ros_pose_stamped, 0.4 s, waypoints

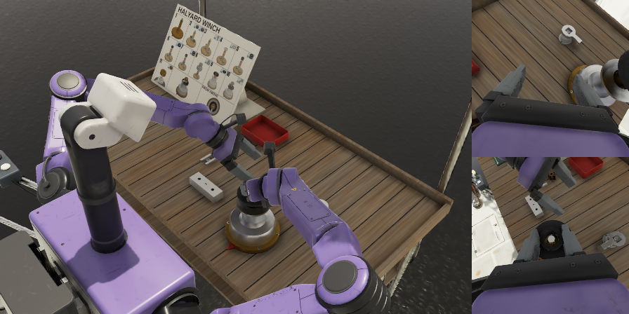R 453 25 171, 26 68 -68, 93 -36 0, 45. L 548 130 107, 46 -57 -68, -78 -63 0, 94. Base. Camera -183 -618 1070, 50 56 -66, 75 -66 1
right_pose: {position: {x: 0.4533, y: 0.0246, z: 0.1712}, orientation: {x: -0.756, y: -0.520, z: -0.328, w: 0.225}}
right_gripper: {position: 0.0449}
left_pose: {position: {x: 0.5483, y: 0.1301, z: 0.1067}, orientation: {x: 0.828, y: -0.394, z: 0.360, w: 0.172}}
left_gripper: {position: 0.0940}
base: {forward: 0.0000, left: 0.0000, turn_left: 0.000}

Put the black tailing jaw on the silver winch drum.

right_pose: {position: {x: 0.4531, y: 0.0245, z: 0.1481}, orientation: {x: -0.755, y: -0.521, z: -0.328, w: 0.225}}
right_gripper: {position: 0.0349}
left_pose: {position: {x: 0.5478, y: 0.1296, z: 0.1074}, orientation: {x: 0.828, y: -0.394, z: 0.360, w: 0.172}}
base: {forward: -0.0001, left: 0.0000, turn_left: 0.000}
